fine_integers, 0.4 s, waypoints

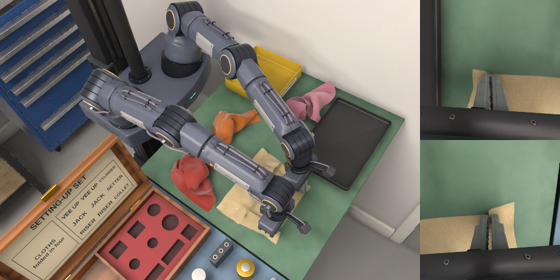R 706 -188 17, 3 0 -100, 0 -100 0, 4. L 701 -35 16, 18 0 -98, 1 -100 1, 2. Camera 889 -548 1091, -41 38 -83, 78 62 -10
70608,-18823,1673,-31396,2,-459,444,70135,-3479,1600,31246,93,2790,201

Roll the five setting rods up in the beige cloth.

70599,-18969,1430,-31417,24,-412,0,70141,-3435,1592,31292,64,2736,0
